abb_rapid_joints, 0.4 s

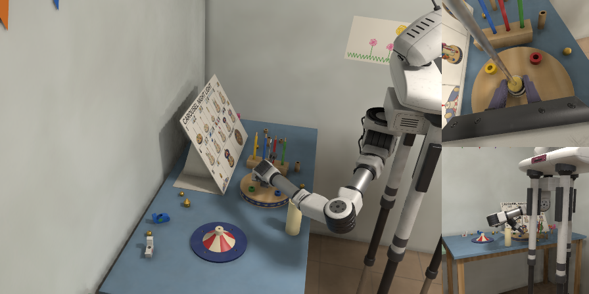R joints -75 73 103 119 75 57 56, 633 -75 864, 0 -71 -70, -100 0 -1, 32. Torso joints 680. Base. Camera 508 1432 1912, 18 -84 -51, -97 -23 3
MoveAbsJ [-75.0,73.1,102.8,118.9,74.8,56.7,56.0], vmax, fine, tool0;
g_MoveTo 32.4;
Set_torso [679.6];
Set_base [0.0,0.0,0.0];

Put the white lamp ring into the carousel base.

MoveAbsJ [-74.9,74.0,102.3,119.6,75.1,56.9,55.0], vmax, fine, tool0;
g_MoveTo 0.0;
